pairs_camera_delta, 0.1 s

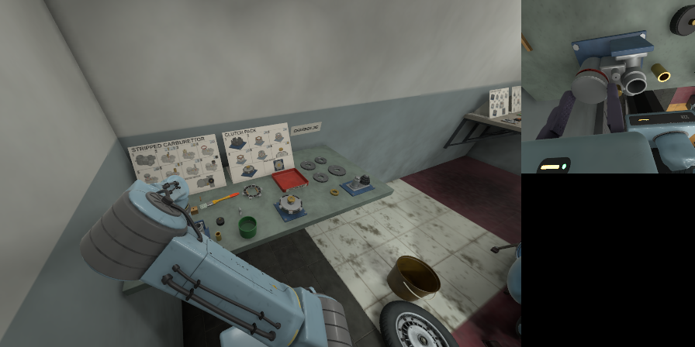R -284 208 672, -1 79 61, 89 -27 36, 50. Camera 1468, 0 -80 -60

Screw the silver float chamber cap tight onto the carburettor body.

position x=+0 y=+0 z=+0 rotation rx=-0.1 ry=-0.2 rz=-0.1 grip=-9
